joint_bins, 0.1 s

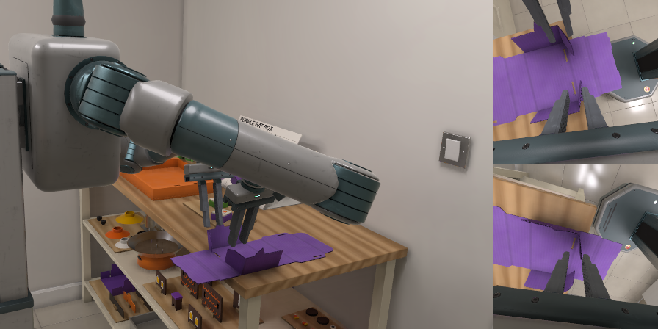R joints 68 38 -88 125 -109 73 -10, 449 -70 955, -2 30 -95, -99 -10 -1, 26. L joints 41 30 -54 125 62 -100 -21, 448 62 956, -2 -30 -95, -99 11 -1, 26. Torso joints 835. Base. Camera -224 -1116 1482, 53 81 -25, 84 -54 6

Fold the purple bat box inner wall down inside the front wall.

130 127 127 127 130 129 121 52 126 130 130 131 130 128 134 52 128 128 128 128
